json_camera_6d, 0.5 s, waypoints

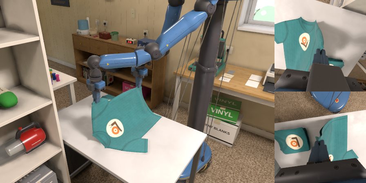R 8 -40 1367, -5 87 49, 83 31 -46, 4. L -227 48 1175, -5 87 48, -83 -30 47, 4. Base. Camera 823, 2 -88 -47
{"right": {"position": [0.008, -0.040, 1.367], "rotation": [0.553, -0.383, 0.740, 0.832, 0.309, -0.461], "gripper": 0.004}, "left": {"position": [-0.227, 0.048, 1.175], "rotation": [-0.555, 0.379, -0.740, -0.831, -0.304, 0.467], "gripper": 0.004}, "base": [0.000, 0.000, 0.000]}

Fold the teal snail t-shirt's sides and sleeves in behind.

{"right": {"position": [-0.018, -0.052, 1.361], "rotation": [0.446, -0.419, 0.791, 0.883, 0.352, -0.311], "gripper": 0.000}, "left": {"position": [-0.216, 0.031, 1.131], "rotation": [-0.436, 0.414, -0.799, -0.888, -0.343, 0.307], "gripper": 0.000}, "base": [0.000, 0.000, 0.000]}
